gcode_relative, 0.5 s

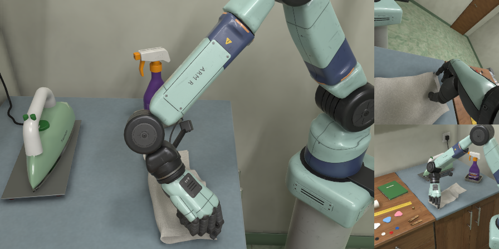R 77 442 16, 1 0 -100, -97 -25 -1, 34, tips 13 13 124, 15 81 125, 7 43 75, -10 40 66, -21 39 60. Camera -288 812 635, 60 -56 -57, -68 -73 0

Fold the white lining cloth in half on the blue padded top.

G91 G1 X-0.3 Y2.2 Z-0.7 A0.3 B-0.1 C4.1 S33.0
M100 (thumb) 0.9 1.2 -0.3
M100 (index) 0.5 -2.6 0.7
